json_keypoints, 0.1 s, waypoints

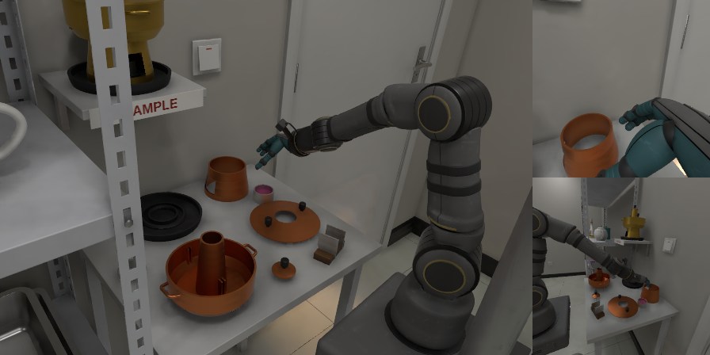R 565 -45 939, 53 47 -70, 67 -75 0, 74, tips 13 -4 105, 18 82 106, 3 83 106. Base. Camera -100 656 1427, 59 -64 -49, -71 -70 7
{"arm": {"points": [501.9, -101.5, 1023.2, 533.9, -9.7, 938.7, 596.5, -79.7, 938.5], "thumb": [13.0, -4.1, 104.6], "index": [17.7, 82.2, 105.5], "middle": [3.4, 82.5, 105.6]}, "base": [0.0, 0.0, 0.000]}

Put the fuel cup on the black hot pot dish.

{"arm": {"points": [482.8, -138.5, 986.2, 516.3, -47.4, 901.5, 577.5, -118.5, 901.2], "thumb": [13.1, -4.0, 104.6], "index": [17.6, 82.3, 105.7], "middle": [3.5, 82.3, 105.6]}, "base": [1.0, -0.3, 0.000]}
